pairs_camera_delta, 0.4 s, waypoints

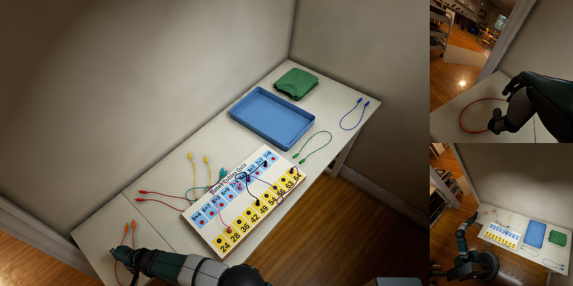R -325 434 996, -21 63 74, -80 -55 24, 22, tips 17 21 106, 17 73 107, 6 44 74. Base. Camera 1098, -8 -61 -79

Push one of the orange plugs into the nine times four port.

position x=-23 y=-67 z=+49 rotation rx=+19.9 ry=-3.7 rz=-16.3 grip=+1 thumb thumb_x=+0 thumb_y=+0 thumb_z=+0 index index_x=+0 index_y=+0 index_z=+0 middle middle_x=+0 middle_y=+0 middle_z=+0 | base forward=+0 left=+0 turn_left=+0.0
